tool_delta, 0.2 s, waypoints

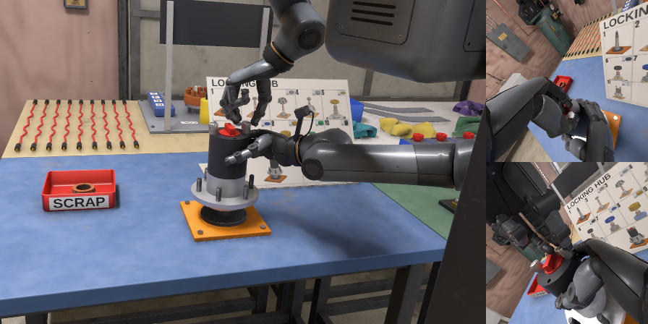R -3 336 931, -95 29 -12, -11 5 99, 76, tips 10 1 123, 28 93 125, 6 95 125, -17 96 121. L 26 265 942, 0 100 1, 94 1 -33, 21, tips 18 -26 123, 25 -65 124, 6 -63 124, -14 -43 57. Base. Camera 505, 3 36 93, 100 -8 0

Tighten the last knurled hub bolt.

R501499499500500500485t509542496i500476500m498486500r500494501 L500501500500500446501t500500500i500499500m500500500r500500500
